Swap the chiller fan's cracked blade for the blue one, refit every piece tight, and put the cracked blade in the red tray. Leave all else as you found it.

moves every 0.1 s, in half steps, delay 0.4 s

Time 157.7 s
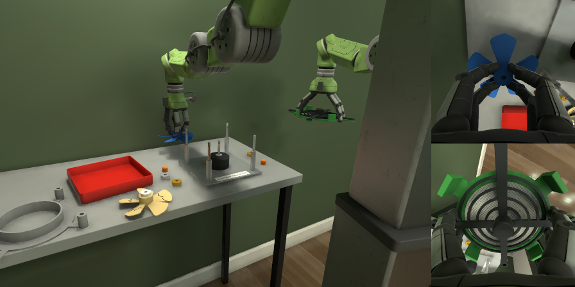C520 R598559512500600500582500443126t518419642i518581642m482582642r482419641e612500436 L461574495500600500564500423011t518514645i518487645m482488645r482514645e496501423

Ri501474508m501476508r501522507 B493494563
Ri501475508m501476508r501522507 B495495552
Ri501475508m501476508r501522507 B496496537
Ri501474508m501476508r501522507 B498498521
Ri501474508m501476508r501522507
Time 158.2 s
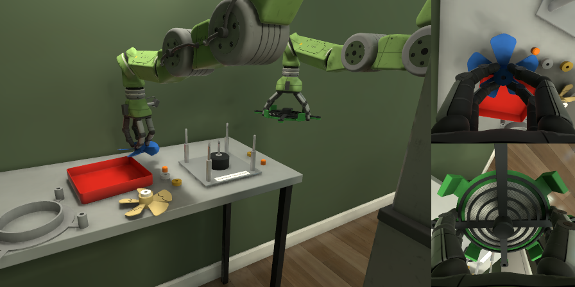C520 R565558509500600500594500466126t518419642i518581642m482582642r482419641e598500440 L436574457501600500581500441011t518514645i518487645m482488645r482514645e488501398

Ri501474508m501476508r501522507
Ri501475508m501476508r501522507
Ri501475508m501476508r501522507
Ri501474508m501476508r501522507
Ri501474508m501476508r501522507
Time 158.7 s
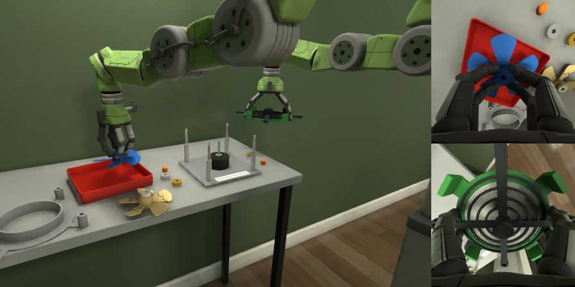C520 R553559506500600500597500474126t518419642i518581642m482582642r482419641e593500440 L430574443500600500586500449011t518514645i518487645m482488645r482514645e487501391

Ri501474508m501476508r501522507
Ri501475508m501476508r501522507
Ri501475508m501476508r501522507
Ri501475508m501476508r501522507
Ri501474508m501476508r501522507 L503494499
